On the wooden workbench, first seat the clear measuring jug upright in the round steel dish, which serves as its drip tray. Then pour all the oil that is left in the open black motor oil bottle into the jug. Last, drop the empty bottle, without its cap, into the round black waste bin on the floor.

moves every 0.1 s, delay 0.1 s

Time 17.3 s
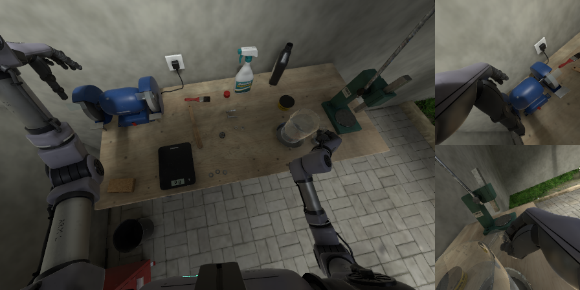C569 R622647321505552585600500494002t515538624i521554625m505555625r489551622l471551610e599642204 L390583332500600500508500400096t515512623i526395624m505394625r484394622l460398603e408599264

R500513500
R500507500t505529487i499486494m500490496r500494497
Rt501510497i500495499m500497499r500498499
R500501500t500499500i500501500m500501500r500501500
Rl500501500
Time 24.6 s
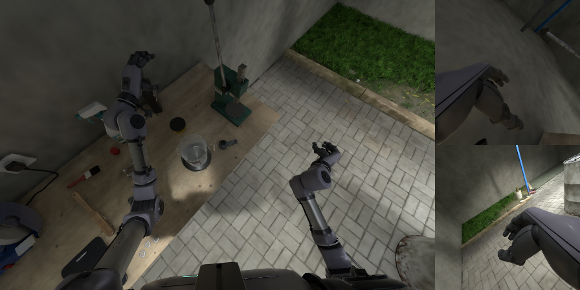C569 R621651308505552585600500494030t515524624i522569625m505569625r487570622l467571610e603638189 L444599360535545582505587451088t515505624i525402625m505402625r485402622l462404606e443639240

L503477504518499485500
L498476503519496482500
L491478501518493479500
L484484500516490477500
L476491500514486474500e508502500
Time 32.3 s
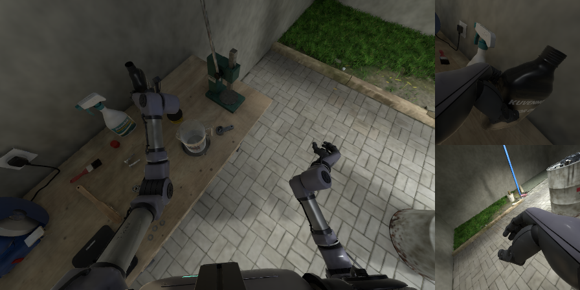C569 R621651308505552585600500494030t515524624i522569625m505569625r487570622l467571610e604638193 L417633366472550582595500533050t515487625i523422625m505422625r486422621l467427610e452629256

B438528465
B436529463
Lt504473495m500507499r500504500 B435529463
B434530462
B434530463
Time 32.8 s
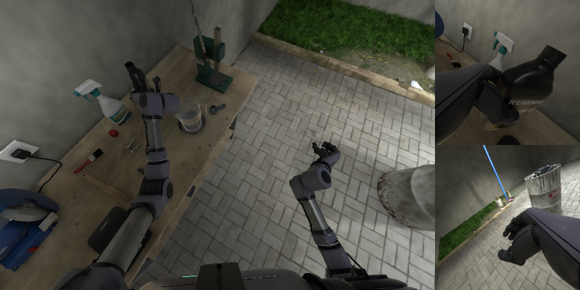C569 R621651308504552585600500495030t515524624i522569625m505569625r487570622l467571610e605638194 L417633366472550582595500533050t515487625i523422625m505422625r486422622l467427610e452629257

B437529464
B439527465
B444525468
B448523471
B453521473
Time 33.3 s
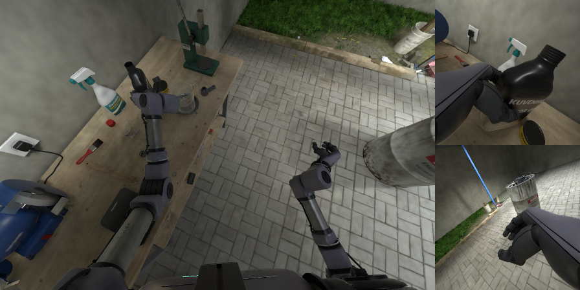C569 R621651308505552585600500495030t515524624i522569625m505569625r487570622l467571610e604638193 L417633366472550582595500532050t515487625i523422625m505422625r486422622l467427610e452629257

B460517477
B468514482
B475510486
B484507491
B492503495
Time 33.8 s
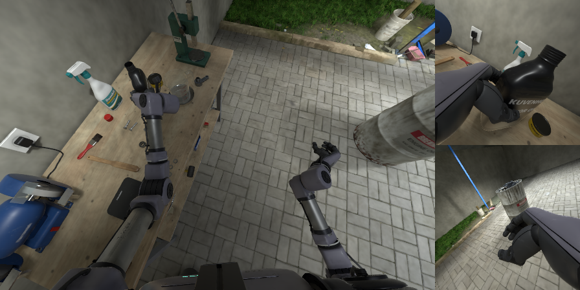C569 R621651308505552585600500494030t515524624i522569625m505569625r487570622l467571610e604638190 L417633366472550582595500532050t515487625i523422625m505422625r486422622l467427610e452629255

hold
hold
hold
hold
hold
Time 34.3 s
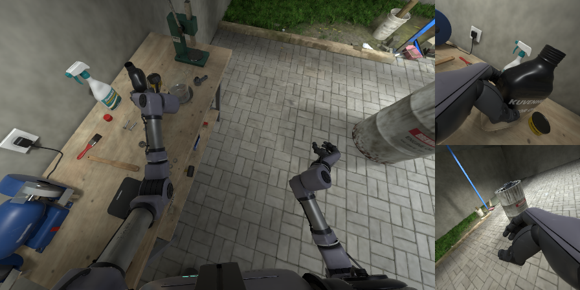C569 R621651308505552585600500494030t515524624i522569625m505569625r487570622l467571610e603638189 L417633366472550582595500532050t515487625i523422625m505422625r486422622l467427610e452629254

hold
L501494503499502503500t502473495i499515498
L503489506497504507500
L506483511494506512500
L508480515491509517500
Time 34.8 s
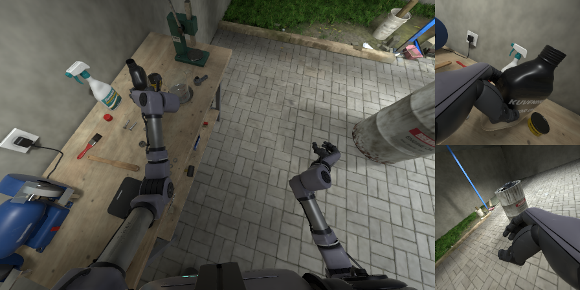C569 R621651308505552585600500494030t515524624i522569625m505569625r487570622l467571610e603638189 L418630367472551581596507529050t515487625i523422626m505422625r486422622l467427610e452629255

L509481517489511520500
L509485518488512523500
L509492515487510524500
L506500512487508525500
L503509506489505524500
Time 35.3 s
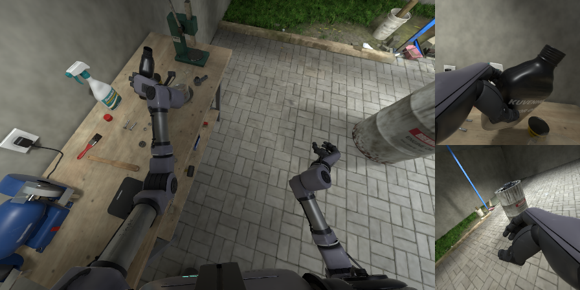C569 R621651308505552585600500494030t515524624i522569625m505569625r487570622l467571610e603638189 L422623375465556575588548505050t515487625i523422626m505422625r486422622l467427610e456625258

L501515503491502523500
L500514500493501517500
L499509500496500511500
L499504500
L500501500500500502500
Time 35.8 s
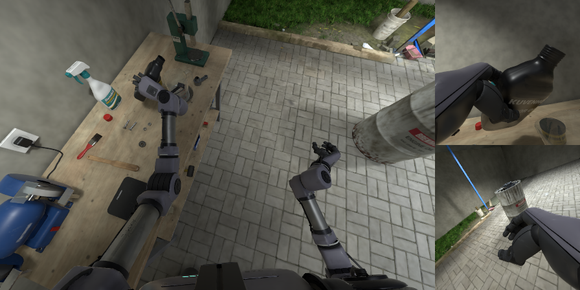C569 R621651308505552585600500494030t515524624i522569625m505569625r487570622l467571610e603638189 L422629376450553568569572494050t515487625i523422626m505422625r486422622l467427610e459625258

hold
hold
L499499500499500503500
L499498500497500506500
L498498500495500511500
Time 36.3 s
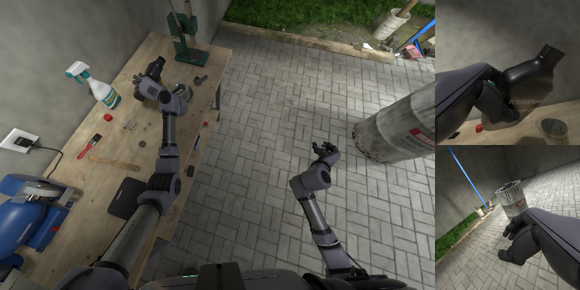C569 R621651308505552585600500494030t515524624i522569625m505569625r487570622l467571610e603638189 L421629376448552568566575492050t515487625i523422626m505422625r486422622l467427610e460625258

L497497499494500516500
L496496498493500520500
L496494498492500521500
L496494499493500519500
L496493499493500518500
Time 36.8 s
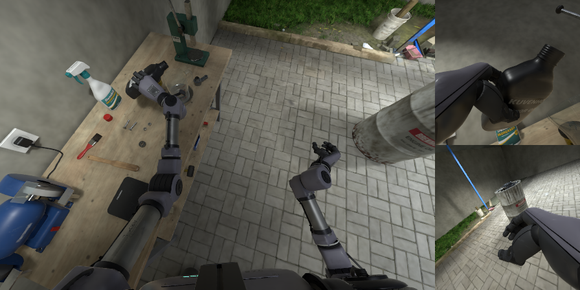C569 R621651308505552585600500494030t515524624i522569625m505569625r487570622l467571610e603638189 L419627375434543562541589482050t516487625i523422626m505422625r486422622l467427610e461626257

L497493499494500516500
L499492499495500514500
L500493500495500513500
L501493501496500512500t501471494i499516497m500509498
L501494501496500511500l500501500
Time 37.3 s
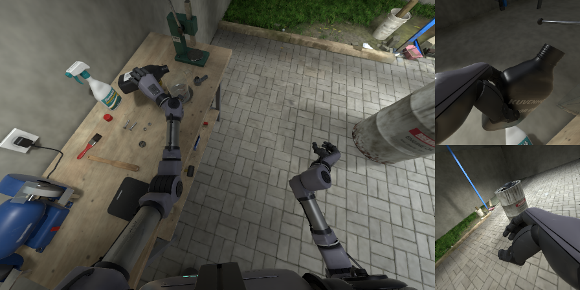C569 R621651308505552585600500494030t515524624i522569625m505569625r487570622l467571610e603638189 L418623375424530558516594472050t516487625i523422626m505422625r486422622l467427610e461627256

L501493501496500511500
L501493501496500511500
L502494501497500510500
L503494501496500510500
L503493501496500510500
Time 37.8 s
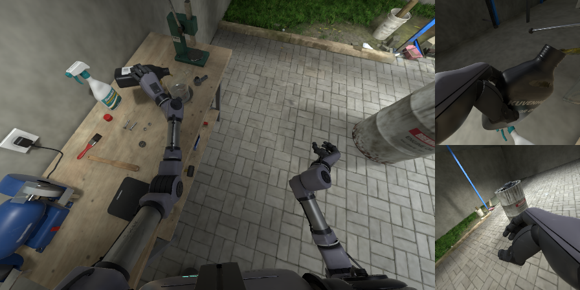C569 R621651308505552585600500494030t515524624i522569625m505569625r487570622l467571610e603638189 L419620375419520556498593464050t514488625i523423626m505422625r486422622l467428610e461627256

L503493501496500511500
L504494502496500511500
L505494502496500511500
L506493503496500511500
L507492503496500512500
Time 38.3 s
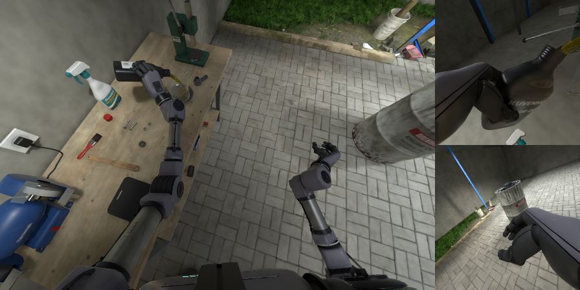C569 R621651308505552585600500494030t515524624i522569625m505569625r487570622l467571610e603638189 L421616376417508555480588457050t514488625i523423626m505422625r486422622l467428610e462627256

L509492504495500513500
L511492505495500514500
L512492505494500515500
L513492506494500516500
L514492506493500517500
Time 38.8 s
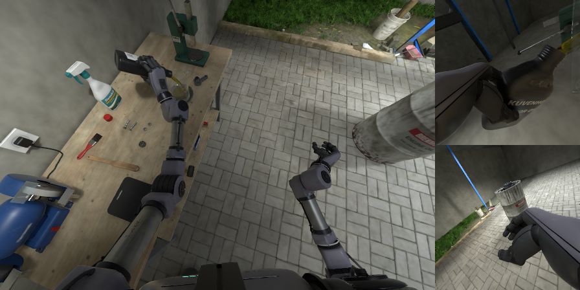C569 R621651308505552585600500494030t515524624i522569625m505569625r487570622l467571610e603638189 L426611378416492554459575448050t514488625i523423626m505422625r486422622l467428610e463626256

L516492506493500517500
L516492506493500517500
L515493506494500516500
L514494506495501514500
L511496505496501510500
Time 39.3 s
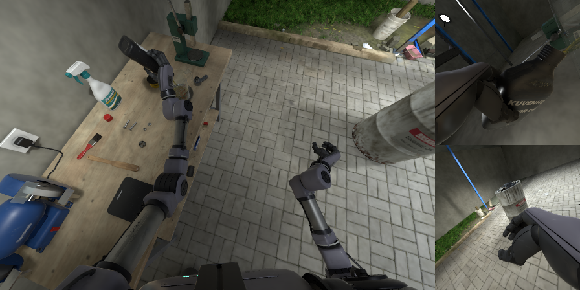C569 R621651308505552585600500494030t515524624i522569625m505569625r487570622l467571610e603638189 L435607382421474556440553440050t514488625i523423626m505422625r486422622l467428610e465625257

L507498503497500506500
L503499501499500503500
hold
hold
hold
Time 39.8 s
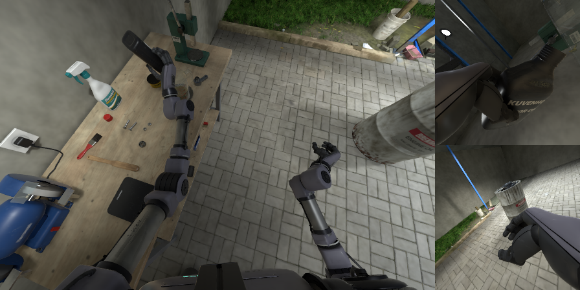C569 R621651308505552585600500494030t515524624i522569625m505569625r487570622l467571610e603638189 L437606383424470558435545439050t514487625i523423626m505422625r486422622l467428610e466624258

hold
hold
hold
hold
L500499500499500500500
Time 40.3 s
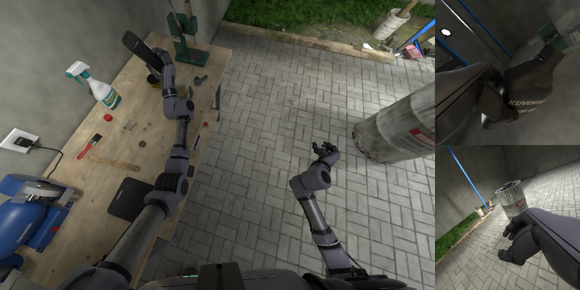C569 R621651308505552585600500494030t515524624i522569625m505569625r487570622l467571610e603638189 L437606383424470558435545439050t514487625i523423626m505422625r486422622l467428610e466624258

hold
L500500500
hold
hold
hold
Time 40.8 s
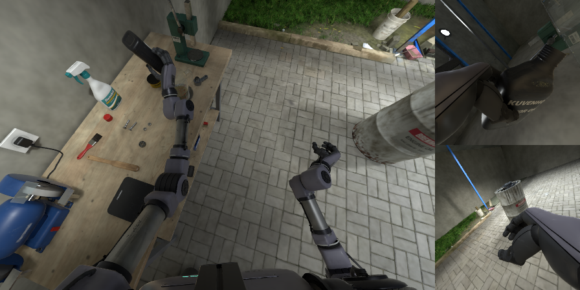C569 R621651308505552585600500494030t515524624i522569625m505569625r487570622l467571610e603638189 L437606383424470558435545438050t514487625i523423626m505422625r486422622l467428610e466625257

hold
hold
hold
hold
hold
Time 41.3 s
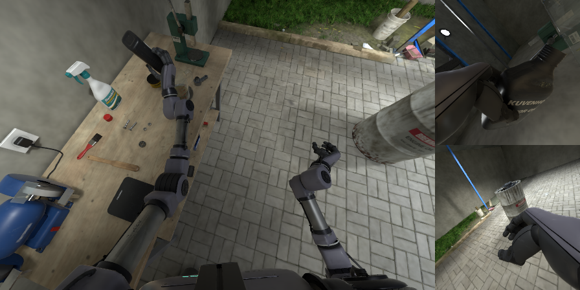C569 R621651308505552585600500494030t515524624i522569625m505569625r487570622l467571610e603638189 L437606383424470558435545438050t514487625i523423626m505422625r486422622l467428610e466625258

hold
hold
hold
hold
hold
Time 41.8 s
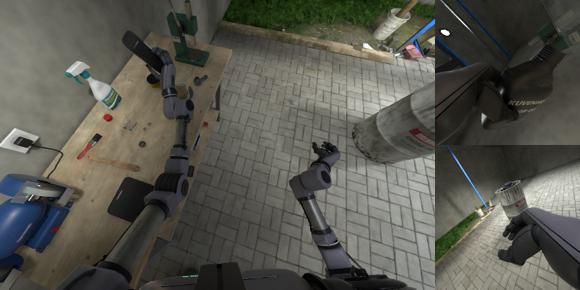C569 R621651308505552585600500494030t515524624i522569625m505569625r487570622l467571610e603638189 L437606383424470558435545438050t514487625i523423626m505422625r486422622l467428610e466625258

hold
hold
hold
hold
hold
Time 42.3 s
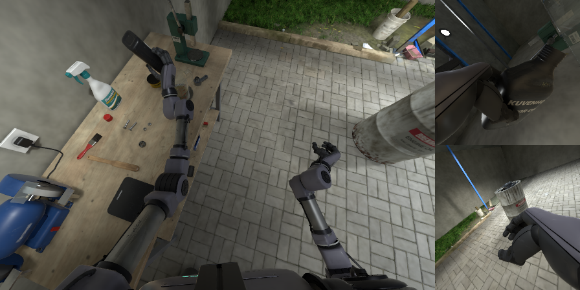C569 R621651308505552585600500494030t515524624i522569625m505569625r487570622l467571610e603638189 L437606383424470558435545438050t514487625i523423626m505422625r486422622l467428610e466625258

hold
hold
hold
hold
hold
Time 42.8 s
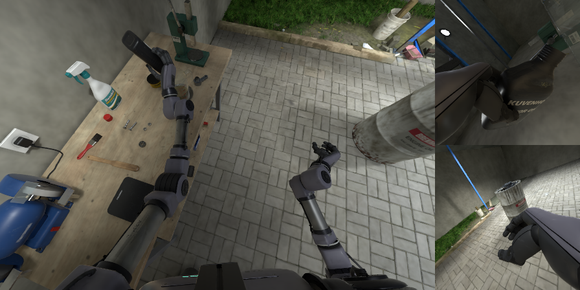C569 R621651308505552585600500494030t515524624i522569625m505569625r487570622l467571610e603638189 L437606383424470558435545438050t514487625i523423626m505422625r486422622l467428610e466625258

hold
hold
hold
hold
hold
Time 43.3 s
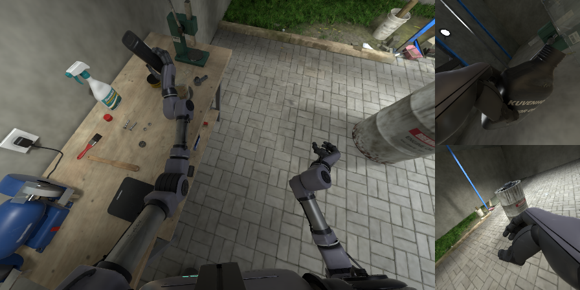C569 R621651308505552585600500494030t515524624i522569625m505569625r487570622l467571610e603638189 L437606383424470558435545438050t514487625i523423626m505422625r486422622l467428610e466625258

hold
hold
hold
hold
hold
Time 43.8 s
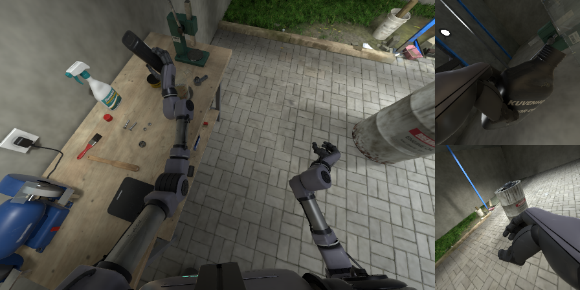C569 R621651308505552585600500494030t515524624i522569625m505569625r487570622l467571610e603638189 L437606383424470558435545438050t514487625i523423626m505422625r486422622l467428610e466625258

hold
hold
hold
hold
hold
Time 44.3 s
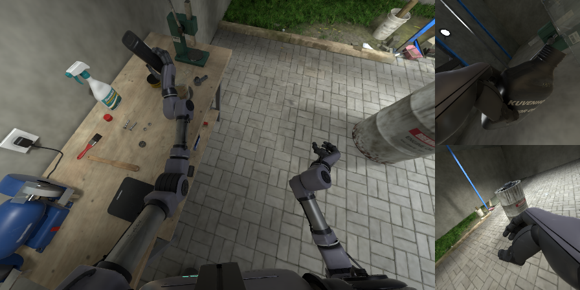C569 R621651308505552585600500494030t515524624i522569625m505569625r487570622l467571610e603638189 L437606383424470558435545438050t514487625i523423626m505422625r486422622l467428610e466625258

hold
hold
hold
hold
hold
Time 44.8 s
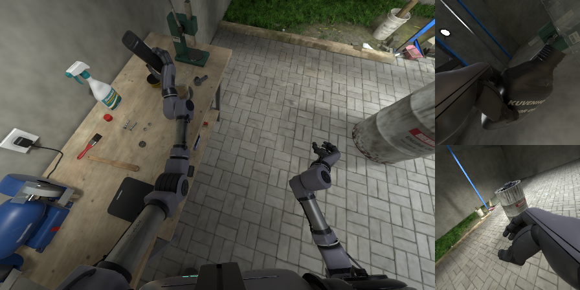C569 R621651308505552585600500494030t515524624i522569625m505569625r487570622l467571610e603638189 L437606383424470558435545438050t514487625i523423626m505422625r486422622l467428610e466625258

hold
hold
hold
hold
hold
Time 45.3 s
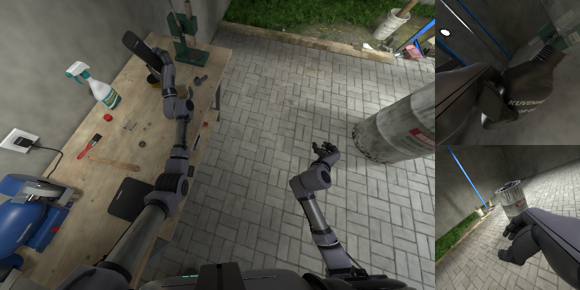C569 R621651308505552585600500494030t515524624i522569625m505569625r487570622l467571610e603638189 L437606383424470558435545438050t514487625i523423626m505422625r486422622l467428610e466625258

hold
hold
hold
hold
hold
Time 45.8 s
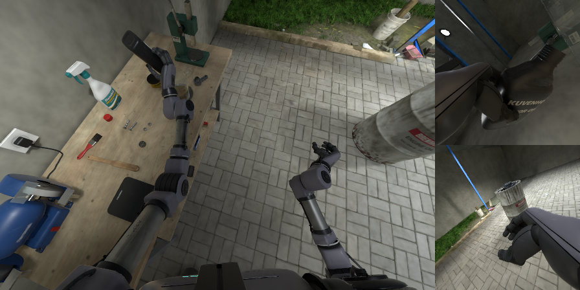C569 R621651308505552585600500494030t515524624i522569625m505569625r487570622l467571610e603638189 L437606383424470558435545438050t514487625i523423626m505422625r486422622l467428610e466625258

hold
hold
hold
hold
hold
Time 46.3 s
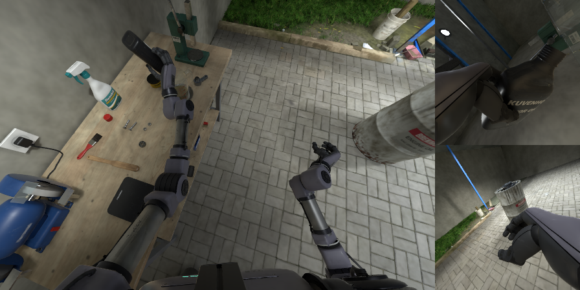C569 R621651308505552585600500494030t515524624i522569625m505569625r487570622l467571610e603638189 L437606383424470558435545438050t514487625i523423626m505422625r486422622l467428610e466625258

hold
hold
hold
hold
hold
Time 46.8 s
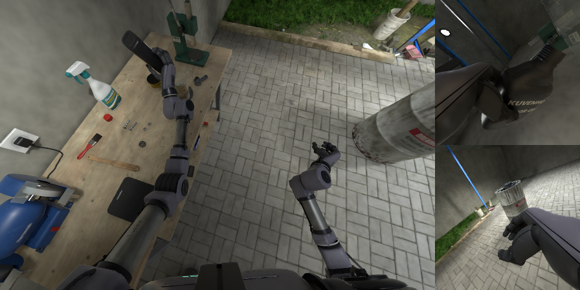C569 R621651308505552585600500494030t515524624i522569625m505569625r487570622l467571610e603638189 L437606383424470558435545438050t514487625i523423626m505422625r486422622l467428610e466625258

hold
hold
hold
hold
hold
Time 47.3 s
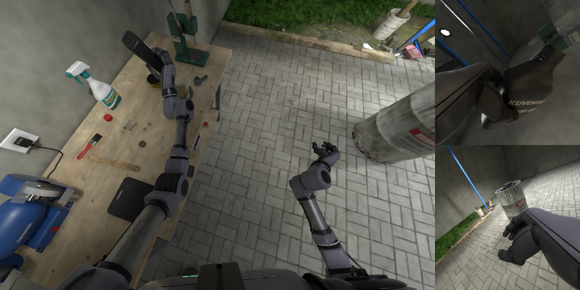C569 R621651308505552585600500494030t515524624i522569625m505569625r487570622l467571610e603638189 L437606383424470558435545438050t514487625i523423626m505422625r486422622l467428610e466625258

hold
hold
hold
hold
hold
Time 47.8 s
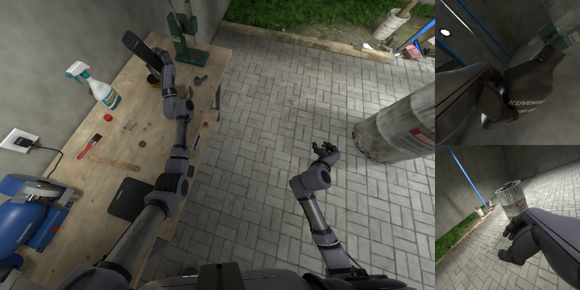C569 R621651308505552585600500494030t515524624i522569625m505569625r487570622l467571610e603638189 L437606383424470558435545438050t514487625i523423626m505422625r486422622l467428610e466625258

hold
hold
hold
hold
hold
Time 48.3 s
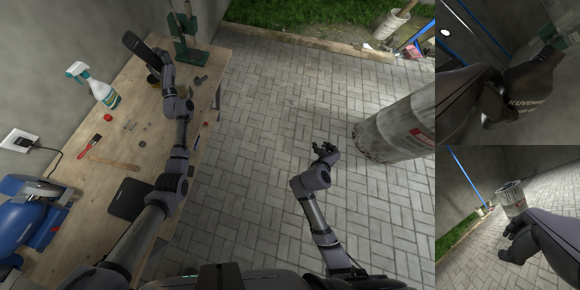C569 R621651308505552585600500494030t515524624i522569625m505569625r487570622l467571610e603638189 L437606383424470558435545438050t514487625i523423626m505422625r486422622l467428610e466625258

L495502498502500495500
L489504496505500489500
L481508492508500481500
L475512490511500474500
L473514489512500470500
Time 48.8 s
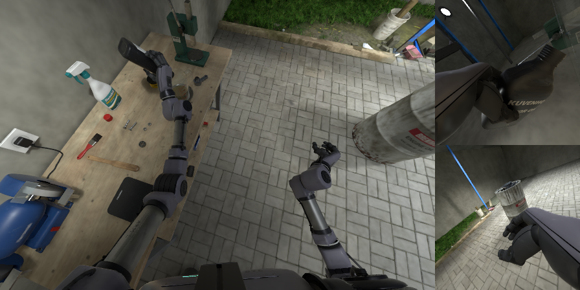C569 R621651308505552585600500494030t515524624i522569625m505569625r487570622l467571610e603638189 L431609380419481556446562443050t514487625i523423626m505422625r486422622l467428610e465625257

L474516490513499467500
L479517491513499467500
L483518493514500466500
L488518495513500467500
L492517497513500468500
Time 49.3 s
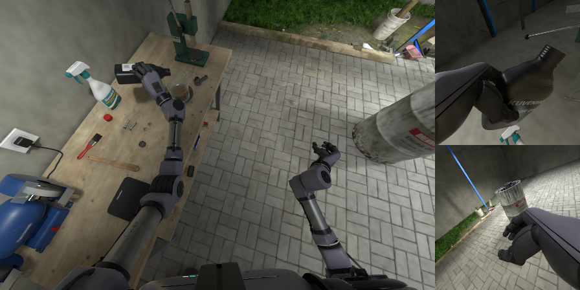C569 R621651308505552585600500494030t515524624i522569625m505569625r487570622l467571610e603638189 L420619376419518556495593464050t514488625i523423626m505422625r486422622l467428610e462627256

L497515499513500468500
L500514500513500467500
L504510502513500467500
L505505502513500467500
L505496502513500467500
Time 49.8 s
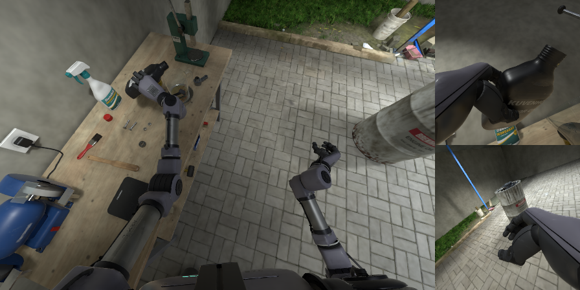C569 R621651308505552585600500494030t515524624i522569625m505569625r487570622l467571610e603638189 L420627376439546564550585487050t514488625i523423626m505422625r486422622l467428610e461626257

L503488501513499467500
L496478499513497470500
L487471494512493474500
L472467486510487481500
L460466478509481486500
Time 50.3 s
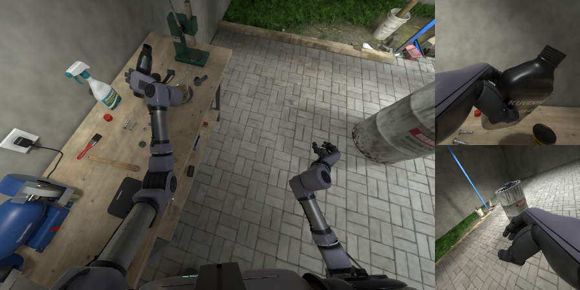C569 R621651308505552585600500494030t515524624i522569625m505569625r487570622l467571610e603638189 L418618375462556574587548509050t514487625i523423626m505422625r486422622l467428610e456624260

L452464471508477489500
L451465468508476490500
L450463465509476491500
L451463464510476491500
L451463464511476491500
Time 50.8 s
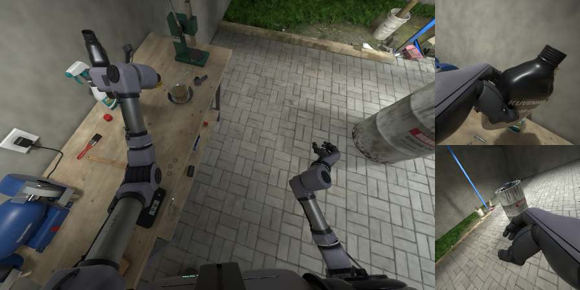C569 R621651308505552585600500494030t515524624i522569625m505569625r487570622l467571610e603638189 L393599358445553564583526550050t514487625i523423626m505422625r486422622l467428610e444618264

L452463464511476492500
L453465463511477494500
L456468465510478495500
L467477474507484497500
L477484483505489498500
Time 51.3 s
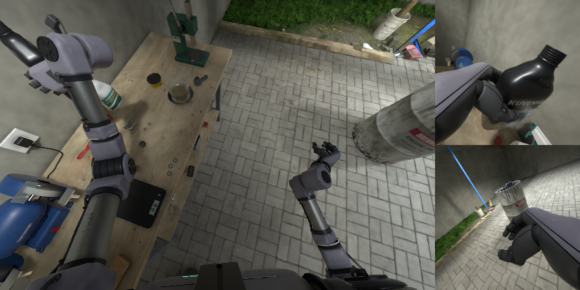C569 R621651308505552585600500494030t515524624i522569625m505569625r487570622l467571610e603638189 L369581338428550549557503582050t514487625i523423626m505422625r486422622l467428610e427607268

L489494492502494499500
hold
hold
hold
hold
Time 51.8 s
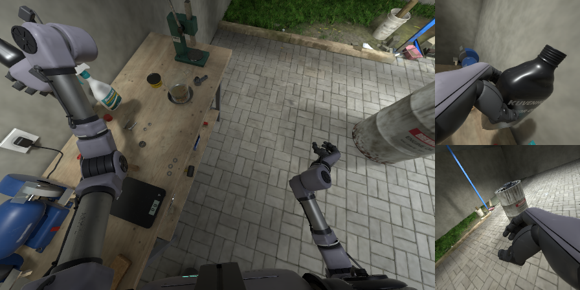C569 R621651308505552585600500494030t515524624i522569625m505569625r487570622l467571610e603638189 L364579335426549545551500586050t514487625i523423626m505422625r486422622l467428610e422604269

hold
hold
hold
hold
B499498504
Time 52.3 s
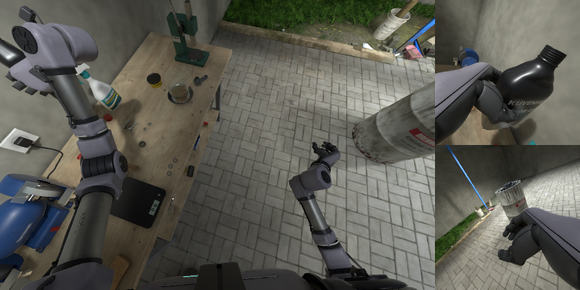C569 R621651308505552585600500494030t515524624i522569625m505569625r487570622l467571610e603638189 L364579335425549545551500586050t514487625i523423626m505422625r486422622l467428610e422604269

B497496511
B495493519
B493490526
B491487533
B489484541
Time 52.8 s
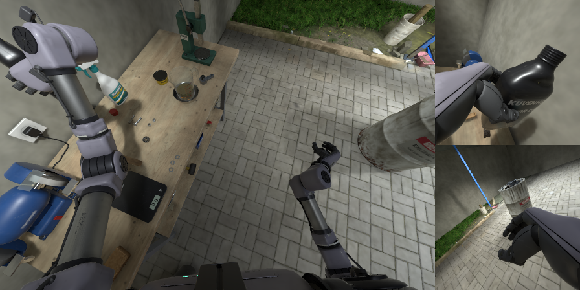C569 R621651308505552585600500494030t515524624i522569625m505569625r487570622l467571610e603638188 L364579335425549545551500586050t514487625i523423626m505422625r486422622l467428610e422604270

B488481548
B486479554
B485477560
B484475566
B483473570
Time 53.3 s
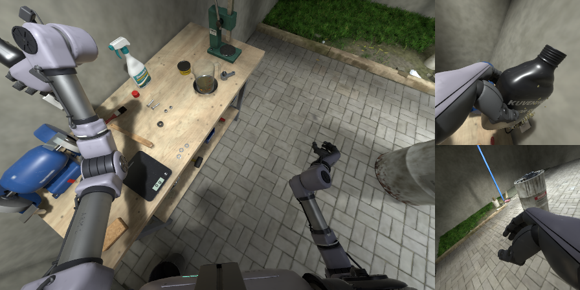C569 R621651308505552585600500494030t515524624i522569625m505569625r487570622l467571610e602638187 L364579335426549545552500586050t514487625i523423626m505422625r486422622l467428610e423604272

B481471574
B480469578
B480468580
B480466584
B479466586
